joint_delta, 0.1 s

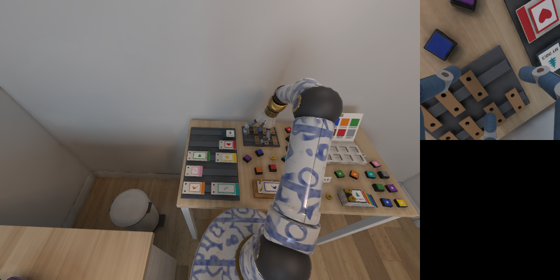R joints 18 50 7 79 10 56 -48, 603 -61 61, 0 25 -97, 87 47 12, 80, tips 0 -48 147, 41 24 146, -41 24 146. Torso joints 544. Base. Camera 16 153 742, 62 1 -78, 2 -100 0

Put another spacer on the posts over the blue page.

R501512500498500490497492t500504500i497498500m502498500 B500500500
